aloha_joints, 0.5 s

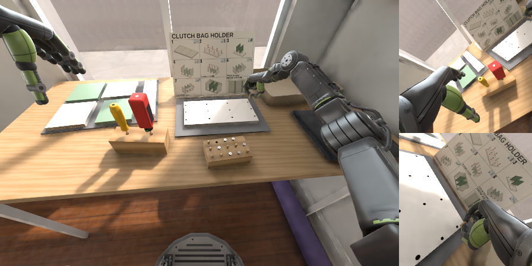R joints 80 27 -58 41 82 -64 -29, 705 -239 61, 6 5 -100, 81 58 7, 0, tips 18 37 106, 20 54 108, 6 45 62, -10 43 56, -22 42 51. L joints 139 67 -92 116 98 -96 50, 382 280 306, 0 0 -100, -100 0 0, 96, tips 15 12 123, 21 -106 124, 4 -106 125, -13 -107 122, -28 -104 102. Torso joints 287. Base. Head 0 47. Camera 102 1 455, 68 0 -73, 0 -100 0
[2.428, 1.170, -1.605, 2.029, 1.717, -1.677, 0.866, 1.00, 0.015, 0.012, 0.123, 0.021, -0.106, 0.124, 0.004, -0.106, 0.125, -0.013, -0.107, 0.122, -0.028, -0.104, 0.102, 1.392, 0.474, -1.007, 0.723, 1.434, -1.111, -0.508, 0.00, 0.018, 0.037, 0.106, 0.020, 0.054, 0.108, 0.006, 0.045, 0.062, -0.010, 0.043, 0.056, -0.022, 0.042, 0.051, 0.287, 0.000, 0.000, 0.000, 0.001, 0.823]

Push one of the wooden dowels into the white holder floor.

[2.428, 1.170, -1.605, 2.028, 1.717, -1.677, 0.866, 1.00, 0.015, 0.012, 0.123, 0.021, -0.106, 0.124, 0.004, -0.106, 0.125, -0.013, -0.107, 0.122, -0.028, -0.104, 0.102, 1.391, 0.473, -1.009, 0.726, 1.430, -1.109, -0.503, 0.00, 0.019, 0.044, 0.103, 0.020, 0.047, 0.104, 0.006, 0.044, 0.063, -0.011, 0.043, 0.056, -0.022, 0.042, 0.051, 0.287, 0.000, 0.000, 0.000, -0.001, 0.822]
